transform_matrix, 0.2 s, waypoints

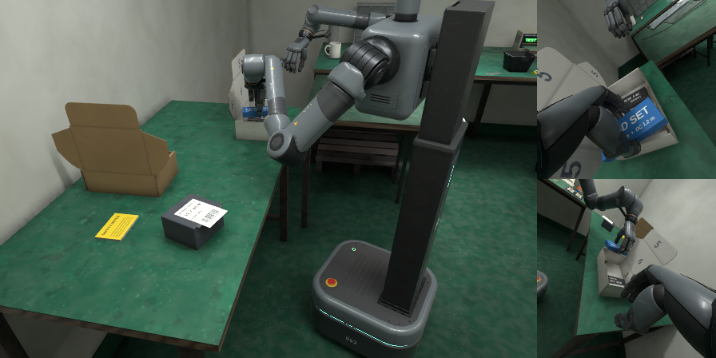R 566 -289 179, 2 17 -99, 15 97 17, 31, tips 17 23 123, 26 70 125, 6 71 125, -15 71 121. L 520 62 123, 0 -1 -100, -57 82 -1, 47, tips 17 -13 124, 26 -76 124, 6 -76 125, -14 -42 56. Base. Camera -258 1156 662, 48 -70 -54, -83 -55 -2
right matrix: -0.988 0.152 0.022 0.566 0.154 0.974 0.168 -0.289 0.004 0.169 -0.986 0.179; gripper: 0.031; thumb: 0.017 0.023 0.123; index: 0.026 0.070 0.125; middle: 0.006 0.071 0.125; ring: -0.015 0.071 0.121
left matrix: -0.824 -0.567 0.005 0.520 -0.567 0.824 -0.011 0.062 0.003 -0.012 -1.000 0.123; gripper: 0.047; thumb: 0.017 -0.013 0.124; index: 0.026 -0.076 0.124; middle: 0.006 -0.076 0.125; ring: -0.014 -0.042 0.056
base: 0.000 0.000 0.000

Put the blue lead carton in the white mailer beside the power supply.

right matrix: -0.986 0.165 0.028 0.566 0.167 0.972 0.167 -0.290 0.000 0.169 -0.986 0.179; middle: 0.006 0.070 0.125
left matrix: -0.917 -0.398 0.012 0.559 -0.398 0.917 -0.015 0.016 -0.005 -0.018 -1.000 0.113; gripper: 0.033; thumb: 0.018 -0.023 0.123; index: 0.025 -0.069 0.124; middle: 0.006 -0.071 0.124; ring: -0.013 -0.041 0.057
